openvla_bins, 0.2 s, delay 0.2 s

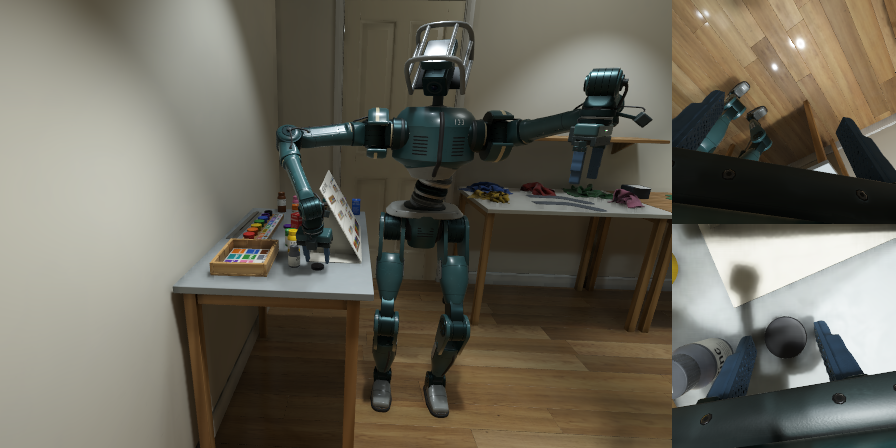R -63 117 1259, 7 79 62, 97 8 -21, 57. L 591 -114 883, -1 96 29, -76 18 -62, 110. Base. Camera 1299, 2 -96 -29

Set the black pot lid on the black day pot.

128 131 129 128 128 128 91 128 128 128 128 128 128 255 128 128 128
